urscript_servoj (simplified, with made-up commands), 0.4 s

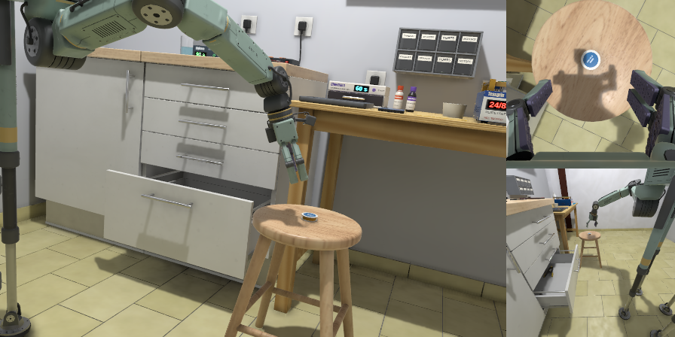R joints 62 109 -112 99 87 -53 -120, 812 -176 386, 36 -11 -93, -33 -94 -2, 100. Torso joints 414. Camera 287 -1153 604, 37 91 -19, 93 -36 10
servoj([1.0745, 1.8985, -1.9575, 1.7248, 1.5156, -0.9184, -2.0954])
rq_move(42)
set_torso([0.414])

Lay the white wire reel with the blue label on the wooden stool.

servoj([1.0801, 1.9035, -1.9533, 1.7348, 1.5161, -0.9202, -2.0914])
